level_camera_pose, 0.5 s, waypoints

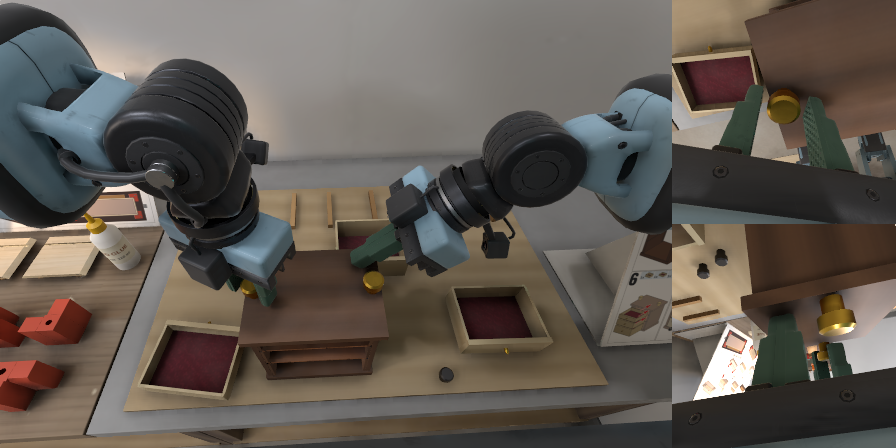R 34 329 221, -68 73 -3, 5 1 -100, 0. L -99 324 176, 0 100 0, 91 0 -42, 35. Base. Head -3 50. Camera 520, 0 77 64, 100 0 0
R508582305432573497505501400000 L475581294500600500591500458035 B500500500 E500500

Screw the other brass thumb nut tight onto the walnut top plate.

R509585306433574497505500400000 L475581294499600500572501569035
